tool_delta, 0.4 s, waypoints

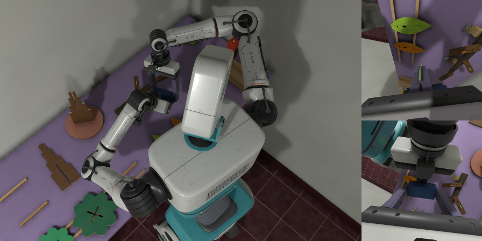R -42 1212 804, 8 97 -24, -88 18 44, 89. L -35 1274 785, 37 83 41, -88 18 44, 3. Base. Camera 1422, 1 87 49, 100 -2 0

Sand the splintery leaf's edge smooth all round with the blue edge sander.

R494499505500501500490 L498500499500500500498
